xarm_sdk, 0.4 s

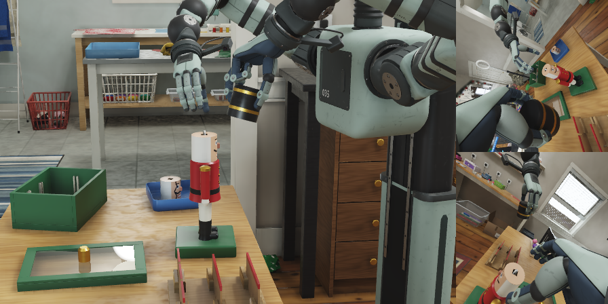R 461 71 287, -15 35 -93, 45 86 25, 73, tips 13 -3 104, 17 83 105, 3 82 105, -11 82 102. L 447 289 335, 29 7 -96, -38 92 -5, 45, tips 12 -11 105, 20 -69 106, 6 -69 105, -8 -36 46. Base. Camera 839 1337 530, -31 -92 -25, -95 32 0
right.set_servo_cartesian([460.8, 71.3, 286.8, 164.9, -16.4, 156.8])
right.set_gripper_position(767)
right.move_thumb(12.7, -3.1, 104.4)
right.move_index(17.4, 82.7, 105.4)
right.move_middle(3.3, 81.6, 105.4)
right.move_ring(-10.6, 82.0, 102.3)
left.set_servo_cartesian([447.3, 288.7, 334.8, -177.2, 16.9, -156.7])
left.set_gripper_position(476)
left.move_thumb(11.9, -11.0, 104.6)
left.move_index(19.9, -68.8, 105.5)
left.move_middle(5.6, -68.7, 105.3)
left.move_ring(-8.2, -36.0, 46.4)
base.move(0.0, 0.0, 0.0)

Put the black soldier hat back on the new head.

right.set_servo_cartesian([454.0, 47.6, 282.4, 155.1, -38.3, 137.1])
right.move_thumb(12.7, -3.2, 104.4)
right.move_index(17.4, 81.6, 105.3)
right.move_middle(3.5, 82.1, 105.4)
right.move_ring(-10.6, 82.2, 102.3)
left.set_servo_cartesian([449.3, 267.2, 332.2, -175.3, 15.5, -143.5])
left.set_gripper_position(317)
left.move_thumb(12.8, -32.0, 100.7)
left.move_index(18.9, -58.4, 104.3)
left.move_middle(5.8, -58.5, 103.2)
left.move_ring(-8.2, -36.0, 46.3)
base.move(-0.2, -0.1, 0.0)
